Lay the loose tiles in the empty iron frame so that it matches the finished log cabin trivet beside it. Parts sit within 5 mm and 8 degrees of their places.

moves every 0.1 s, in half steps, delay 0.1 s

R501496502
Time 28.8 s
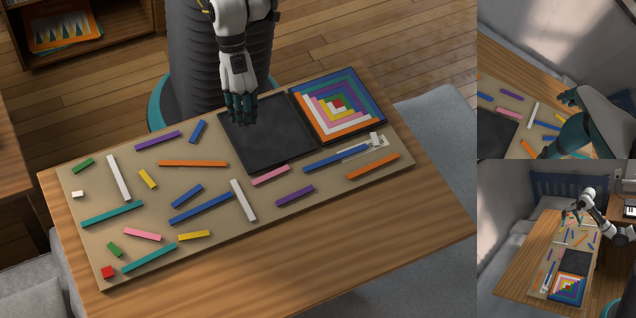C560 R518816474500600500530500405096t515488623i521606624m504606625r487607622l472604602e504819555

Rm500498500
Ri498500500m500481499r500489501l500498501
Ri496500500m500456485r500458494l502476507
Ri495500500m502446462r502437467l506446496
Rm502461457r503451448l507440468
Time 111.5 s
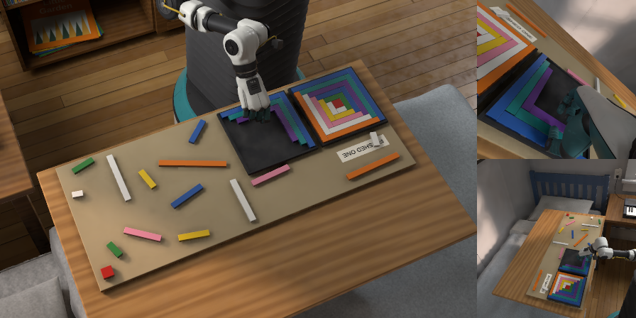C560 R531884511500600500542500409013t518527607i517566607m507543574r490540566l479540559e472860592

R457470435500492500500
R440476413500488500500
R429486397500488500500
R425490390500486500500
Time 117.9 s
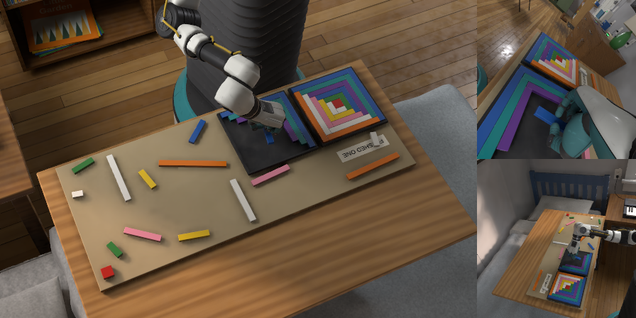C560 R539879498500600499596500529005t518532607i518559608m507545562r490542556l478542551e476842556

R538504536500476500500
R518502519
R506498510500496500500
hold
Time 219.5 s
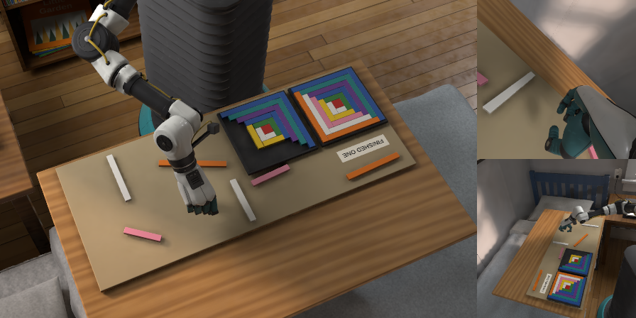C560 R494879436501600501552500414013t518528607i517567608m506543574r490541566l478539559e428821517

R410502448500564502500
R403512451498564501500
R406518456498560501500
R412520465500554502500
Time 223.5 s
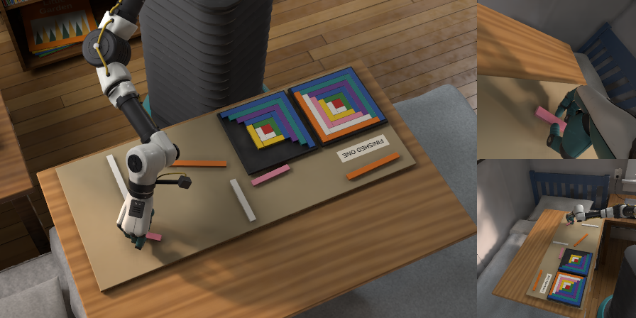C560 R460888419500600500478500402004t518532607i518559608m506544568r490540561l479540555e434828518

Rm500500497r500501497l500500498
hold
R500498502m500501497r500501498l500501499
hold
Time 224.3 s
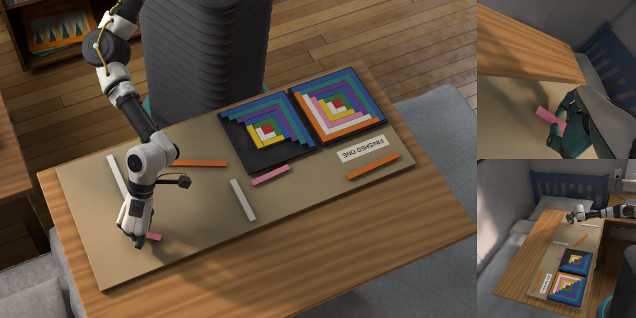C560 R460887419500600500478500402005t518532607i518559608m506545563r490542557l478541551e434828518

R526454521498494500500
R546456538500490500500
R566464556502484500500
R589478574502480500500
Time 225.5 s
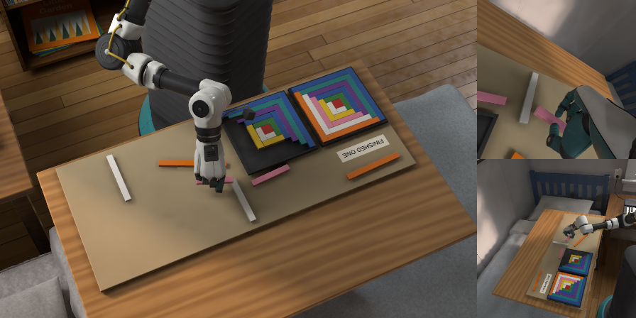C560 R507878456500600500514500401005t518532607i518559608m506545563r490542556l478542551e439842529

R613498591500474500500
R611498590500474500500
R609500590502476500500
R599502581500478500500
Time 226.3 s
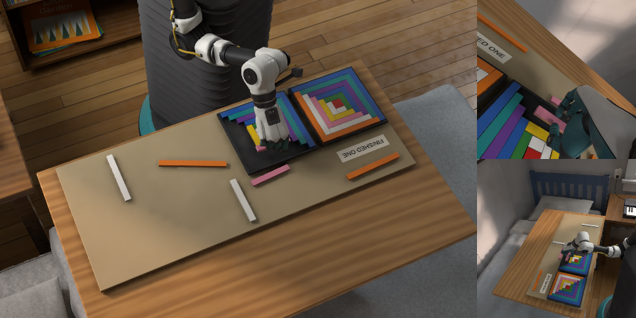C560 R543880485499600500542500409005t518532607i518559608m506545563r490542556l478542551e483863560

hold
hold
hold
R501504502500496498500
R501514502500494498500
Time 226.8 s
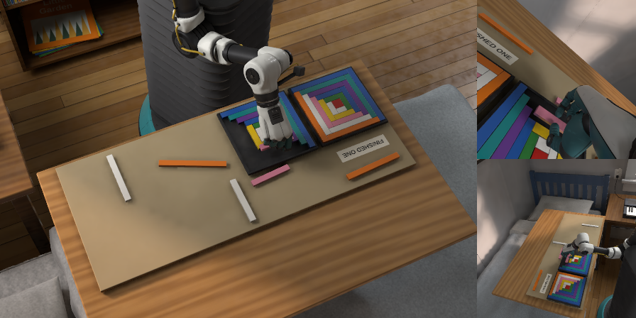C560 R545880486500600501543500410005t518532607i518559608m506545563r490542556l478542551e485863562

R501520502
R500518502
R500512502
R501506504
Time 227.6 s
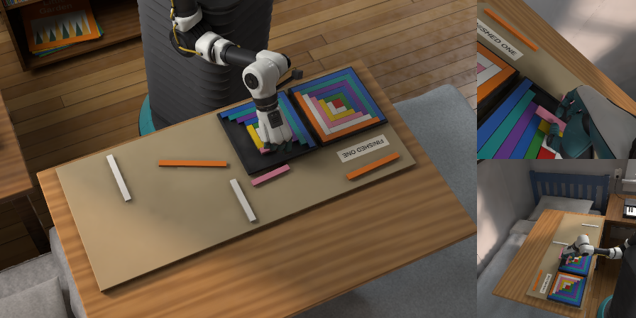C560 R545885487501600501545500411005t518532607i518559608m506545563r490542556l478542551e483864563

Rt500496500i500503500
Rt500494500i499506500
Rt500496500i499507500m500499505r500500502l500500503
Rt499499500m500498507r500498506l500499503
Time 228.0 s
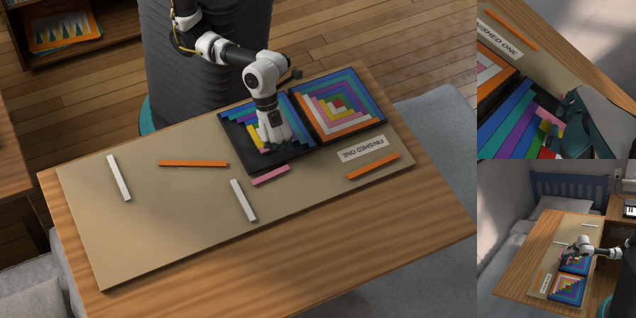C560 R545885487501600501545500411010t518528607i518562608m506545563r490542556l478542551e483864564

Rm500499507r500500505l501498506
Rm500500506r500500502l501499503
Rt500500499r500500502l500500503
Rm500501503r500500502l500500502
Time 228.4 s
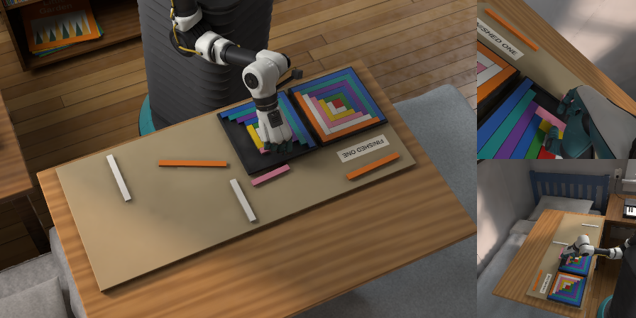C560 R545885487501600501545500411013t517527607i517567608m506543571r490541562l479540556e483864564

hold
Rm500500501r500500502
Rl501500501
R500492500
R500484498498498500500r500499501l500499501
R500474485496498499500
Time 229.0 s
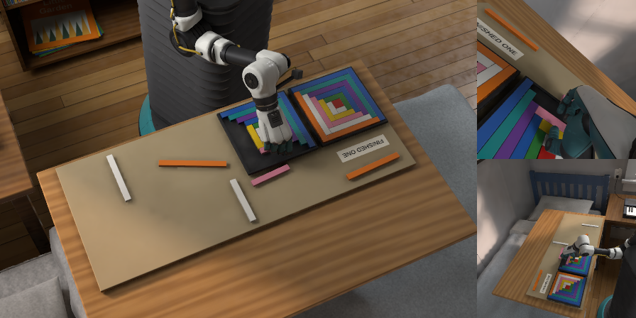C560 R545885487501600501545500411013t517527606i517567608m506543574r490541565l479540559e483864564

R499468465493498496500
R495466437487498495500t499489502i499511499
R495468412484498492500t498484510i498520513l501500500
R496474402482498491500t498479516i498524517
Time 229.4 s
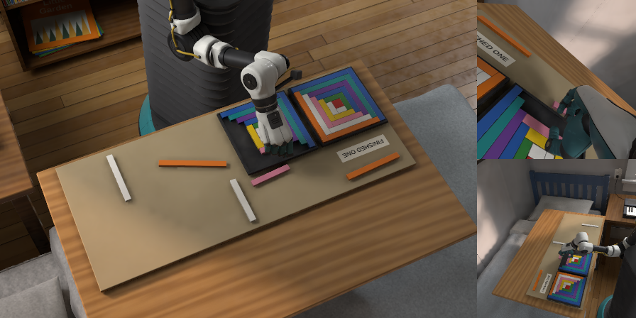C560 R545880480503600496546495412017t517524607i517570608m506543574r490540566l478539560e481863557

R495484404482496491500t500483514
R497492423485496494500t502489507
R497496446489498495500t500496502
R499496471493500496500t500498501
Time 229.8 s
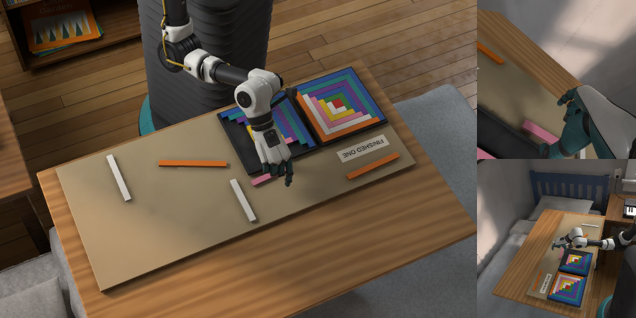C560 R544877462508599486548484414053t517501624i515594625m506543574r490540566l479539560e476859544

R499498489
Rt499499500
hold
R500496502
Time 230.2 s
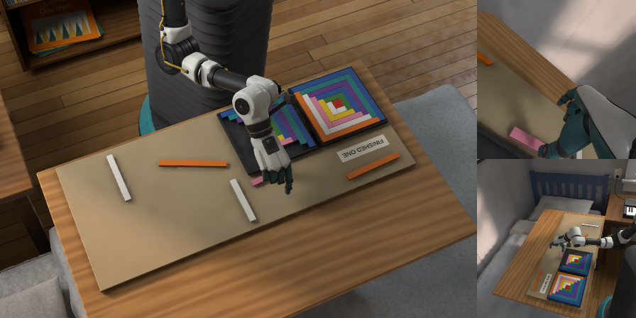C560 R544877457510598483548480414054t516499625i515594625m506543574r490540566l479539560e475858542

R500498502
R500502502
R499510504
R499514504
R499516504
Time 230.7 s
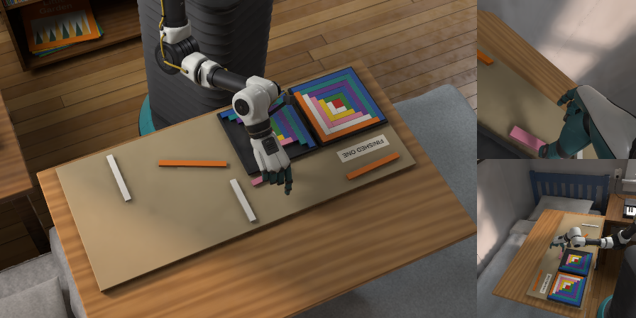C560 R544878457509598483548480414054t515499624i515594625m506543574r490540566l479539560e475858543

R501512502
R501508502
R502502499
R503498495
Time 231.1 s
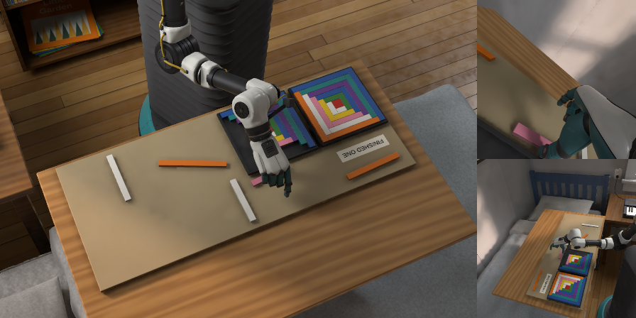C560 R544881457509598483548480414054t515499624i515594625m506543574r490540566l479539560e475859544

R506496491
R507496489
R505492495
R500486500i500495498
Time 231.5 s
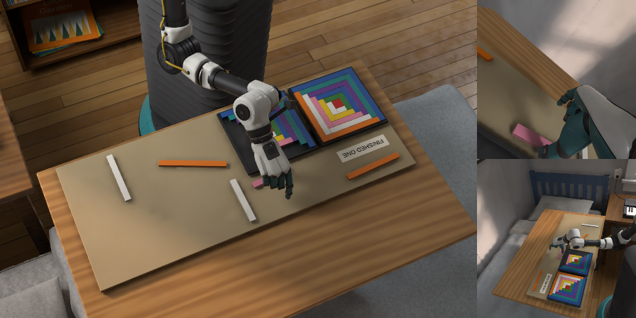C560 R545881456510598483548480414055t515499624i515594625m506543574r490540566l479539560e476858542

R500478502i501487486
R500472502i501486483
R501476504501500502500i501490487
R499486506505500503500i501490495
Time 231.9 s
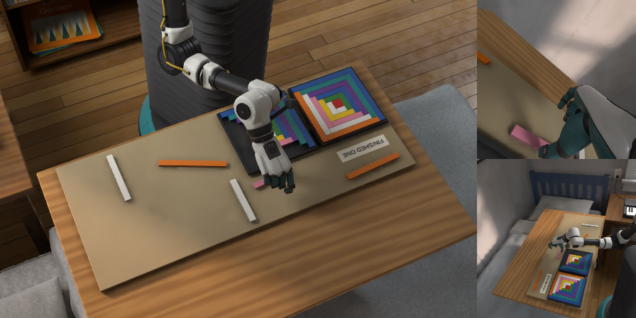C560 R545879455510598483548480414048t515499624i516580613m506543574r490540566l479539560e477858541

R498496510509500504500i501490499
R497498512511500507500i501495500
R497500514513500507500t500502500
R496502516513500507500t500511497i500498499m500500499l500500499
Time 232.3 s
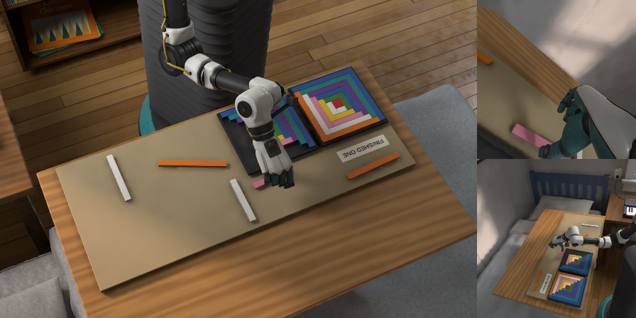C560 R544878457507599488548486413042t515499624i517569608m506543574r490540566l479539560e478857540

R494506515513500507500t500507496i500497500m499500500l500501500
R497506514513498507500t500510490i500498500m499500500l500501500
R497508514515498508500t501512484m500500501
R497508514515500508500t501511487
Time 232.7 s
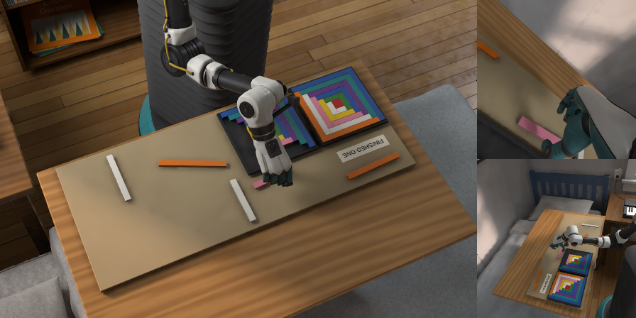C560 R544879459502600496549496413031t516509620i517567608m506543574r490540566l479539559e479856539

R495512513515502508500t501508493l500499500
R497512514513500507500
R497510512509500506500t500503499
R498506510507500506500t500504500
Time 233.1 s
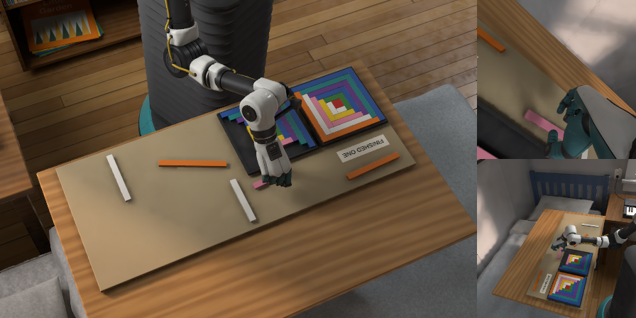C560 R543882462497600506549507413018t517522607i517567608m506543575r490540566l478539560e481856538

R499502506503500503500t500504500
Rt500500499i500499500
Rt500502499i500496499m500500498r500500499l501500499
Rt500500499i500499500m500500499r500500501l501500500
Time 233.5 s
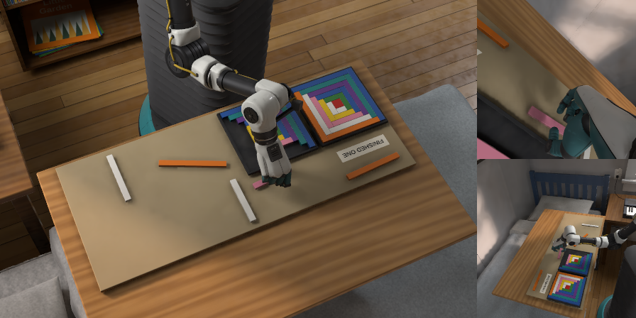C560 R542883463495599509549510413014t517526606i517567608m506543575r490540566l478539560e482855537

Rt501503500i501497499m500500499r500500499l500501499
R500504502502500500500t501501500i500502500m500500501r500500501l500500501
R498516501507498504500
R498524501509498504500t500500501
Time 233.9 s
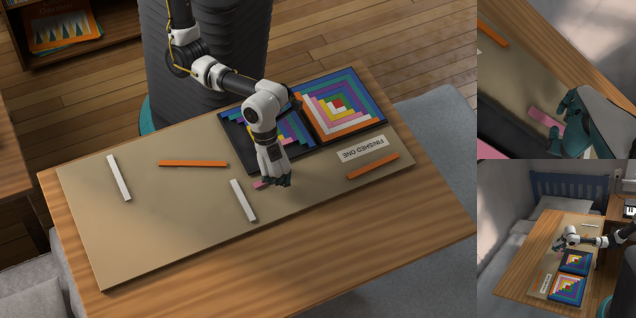C560 R542884463494599509549511413011t517527606i518565607m506543573r490540565l479539559e482855537

R500520502
R501512502
hold
hold
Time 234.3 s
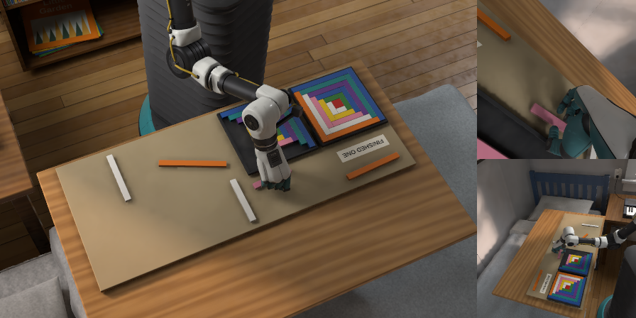C560 R542888463492599513549515414012t517527607i518567607m506543574r490540566l479539560e483855537

hold
Rt500505499i500495500
hold
Rt500504500i500495500
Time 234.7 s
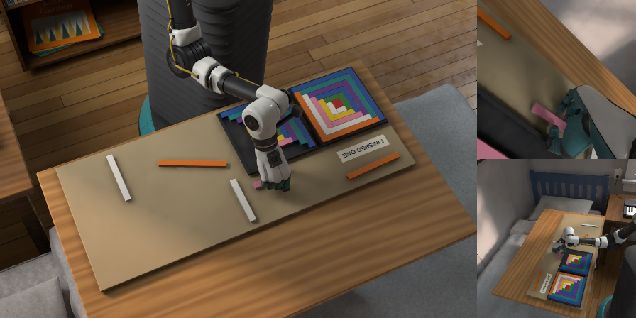C560 R542888463492599513549515414009t517530606i518564608m506543574r490540566l479539560e483855537

Ri501495500
Rt500501500i501495500
Rt500502500i501495500
Rt500500499i500499499
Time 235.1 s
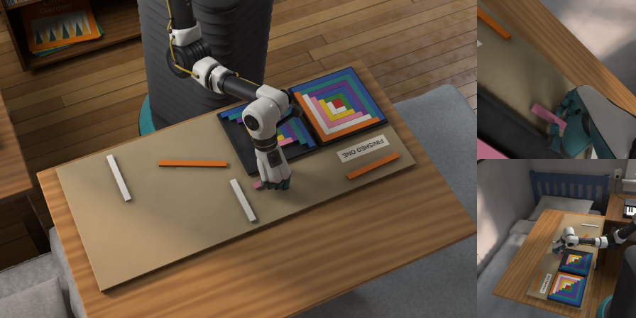C560 R542888463492599513549515414004t517532607i519559608m506543574r490540566l479539560e483855537

Rt500503498i500497498m500500498r500500498l500501498
Rt501505497i501495497m500500497r500500497l501500497
Rm500500497r500500497l501500497
Rt501507497i501493497m500500497r500500497l501501497
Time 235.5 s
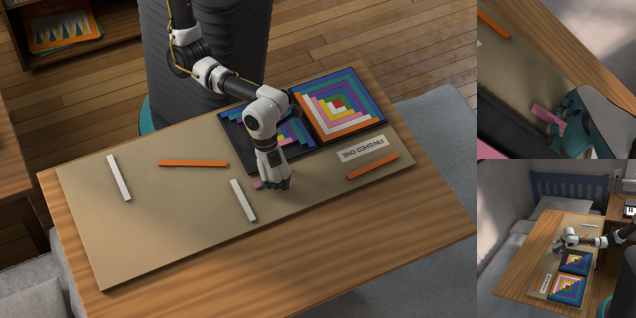C560 R542888463492599513549515414004t518532607i519559608m506543572r490540564l479539558e483855537

Rm500500497r500500497l501500497
Rm500500497r500500497l500500498
Rm500500497r500500497l500500498
hold
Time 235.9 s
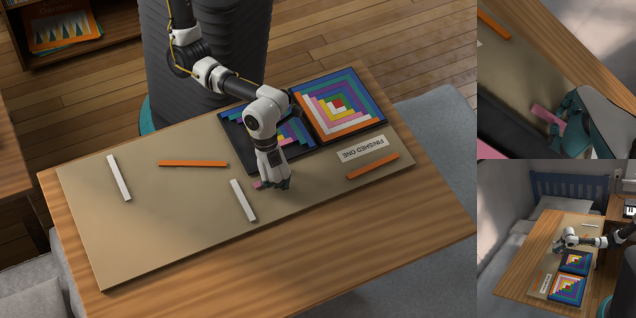C560 R542888463492599513549515414004t518532607i518559608m506543568r490540560l479539555e483855537

Rm500500497r500501497l500501498
R499488504
R497478503500498500500
R496462507500494500500m500501498r500501499l500501499
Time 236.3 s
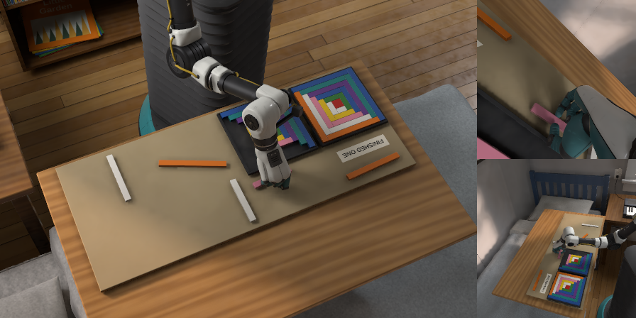C560 R542887463492599513549515414004t518532607i518559608m506543565r490541557l478540552e483855537

R495454511498486500500
R491454520498474500500
R484464529497462497500t500507496m500501499r500501499l500501499
R478476538497450497500
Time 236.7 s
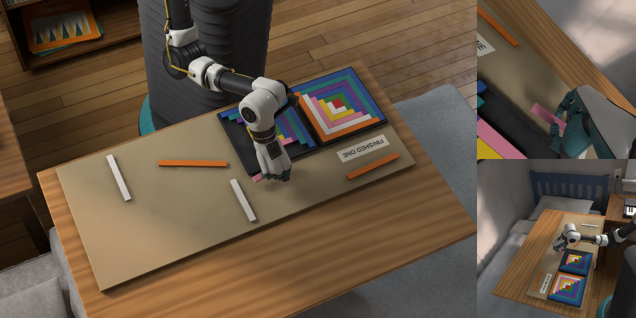C560 R541880465491599511559514421005t518532607i518559608m506544563r490541557l478541551e481854535

R474488545497440495500
R474494547497436495500
R474496547498434493500
R474498547498434493500
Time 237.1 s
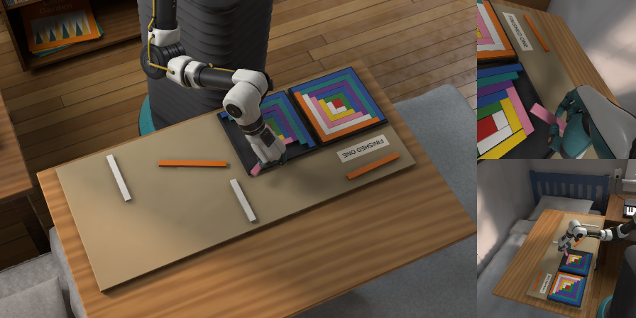C560 R536878473490599505585511449005t518532607i518559608m506545562r490542556l478542551e466854533

R474498547500434492500
R474498545500436492500
R474496545500436492500
R474496545500436492500
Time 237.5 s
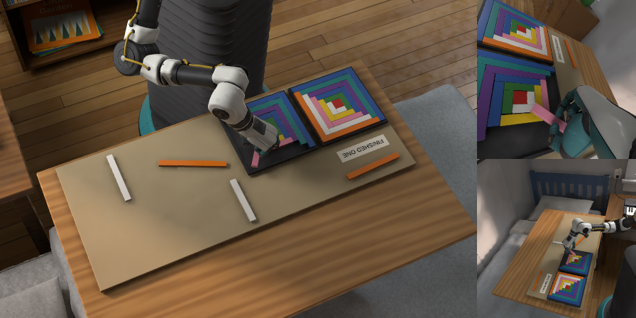C560 R531878481494600500599506489005t518532607i518559608m506545562r490542556l478542551e450847529

R474498545502436492500
R478500540503442495500
R479504534503450495500
R486506523503464497500
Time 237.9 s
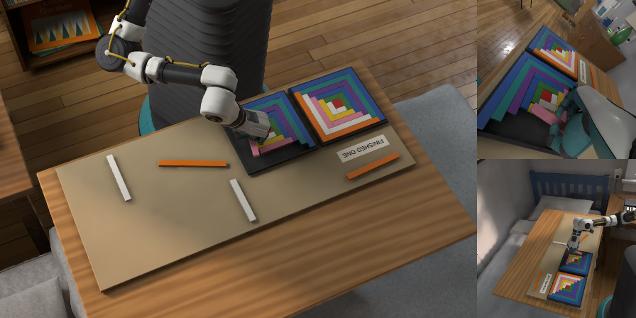C560 R526879489498600499596502529005t518532607i518559608m506545562r490542556l478542551e440839524

R492506516503476497500
R498502510
R499500504500496500500
hold
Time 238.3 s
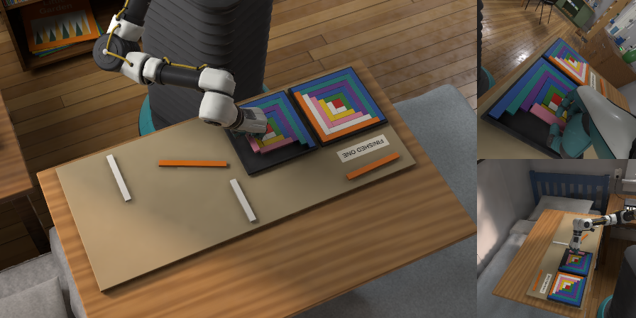C560 R525880492500600500590499543005t518532607i518559608m506545562r490542556l478542551e439837523

hold
R501496502
R501502502
R502512500
R502520500500498500500
R502520500
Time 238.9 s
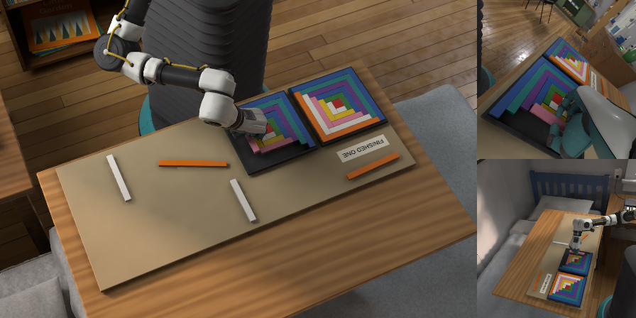C560 R525881492500600500590500543005t518532607i518559608m506545562r490542556l478542551e439838524

R503514503
R503510503
R503504503
R505500505
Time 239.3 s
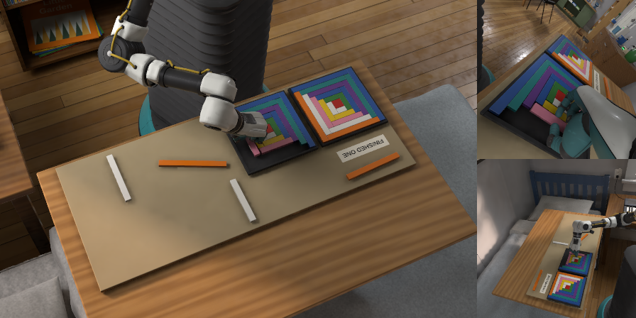C560 R525885492500600500590500544005t518532607i518559608m506545562r490542556l478542551e441841526

R507496506t500504498i501496498
R505498505t500501500i500499500
Rt500498500i500502500
Rt500495500i499505500
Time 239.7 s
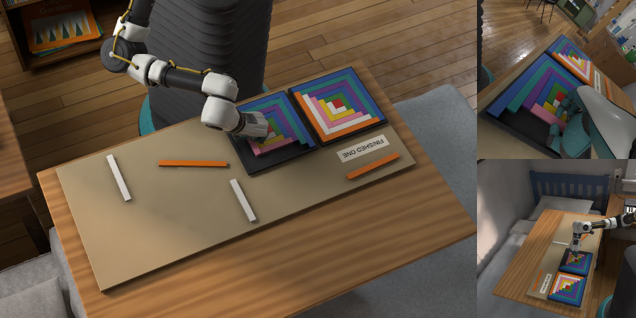C560 R526885492500600500590500544005t518532607i518559608m506545562r490542556l478542551e442842527

Rt500494500i499509500m500499503r500499502l500499501
Rt500497500i499508500m500499506r500498506l501497503
Rt500499499i499506499r500499505l501498506
Rt500501499m500500506l501498505
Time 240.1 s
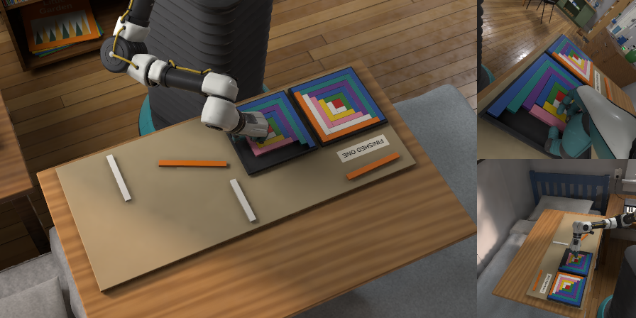C560 R526885492500600500590500544014t518527607i517567608m506544566r490541558l478541552e442842527

Ri500501500m500500506r500500502l500500502
Ri500498501r500500502l500500502
Rr500500502
Ri500497500m500500501r500500502
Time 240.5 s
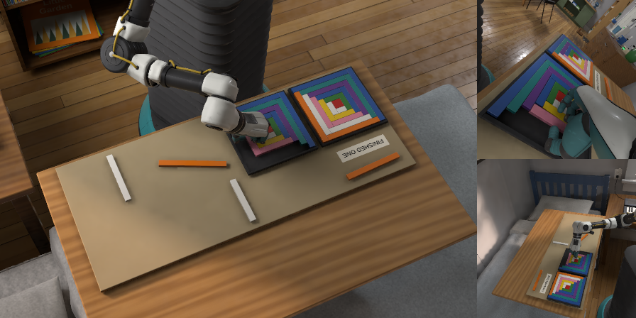C560 R526885492500600500590500544014t518527606i517569608m506544573r490540562l478539557e442842527

Rr500500502l500500502
R500496500r500500502
R500488498
R500478492
R499470471
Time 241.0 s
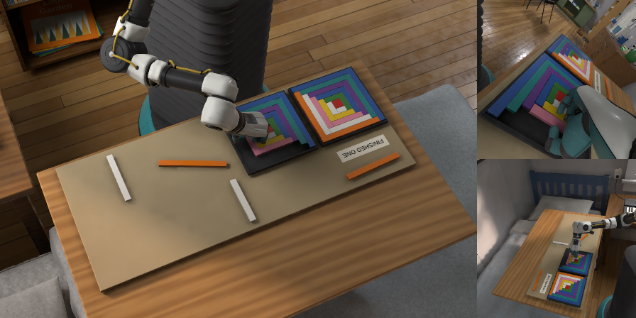C560 R526885492500600500590500544012t518528606i517566608m506544574r490540565l478539560e442842526

R495468445
R493472412
R490482386
R490498376500502500500
